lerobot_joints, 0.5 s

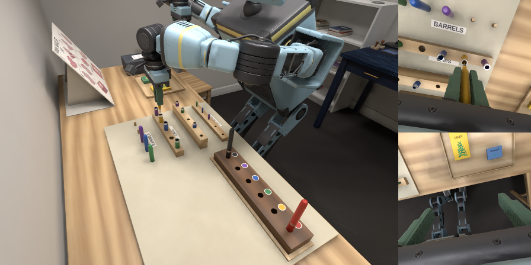R joints 150 52 -81 128 -56 102 -98, 340 -208 245, 0 0 -100, 0 -100 0, 110. L joints 135 21 -96 83 -77 90 -119, 560 84 131, 1 -1 -100, -2 -100 1, 14. Torso joints 345. Base. Camera 759 741 534, -38 -68 -63, -88 47 2
{"right_j1.pos": 150.2, "right_j2.pos": 52.2, "right_j3.pos": -81.2, "right_j4.pos": 128.5, "right_j5.pos": -55.8, "right_j6.pos": 102.5, "right_j7.pos": -98.5, "right_grip.pos": 100, "left_j1.pos": 135.3, "left_j2.pos": 20.8, "left_j3.pos": -96.4, "left_j4.pos": 83.2, "left_j5.pos": -77.0, "left_j6.pos": 89.6, "left_j7.pos": -119.2, "left_grip.pos": 13, "t1.pos": 345.0, "forward.pos": 0.0, "left.pos": 0.0, "turn_left.pos": 0.0}

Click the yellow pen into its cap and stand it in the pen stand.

{"right_j1.pos": 150.2, "right_j2.pos": 52.3, "right_j3.pos": -81.2, "right_j4.pos": 128.5, "right_j5.pos": -55.8, "right_j6.pos": 102.4, "right_j7.pos": -98.5, "right_grip.pos": 100, "left_j1.pos": 133.3, "left_j2.pos": 21.2, "left_j3.pos": -97.2, "left_j4.pos": 84.4, "left_j5.pos": -78.7, "left_j6.pos": 87.7, "left_j7.pos": -118.5, "left_grip.pos": 0, "t1.pos": 345.0, "forward.pos": -0.1, "left.pos": 0.1, "turn_left.pos": 0.0}
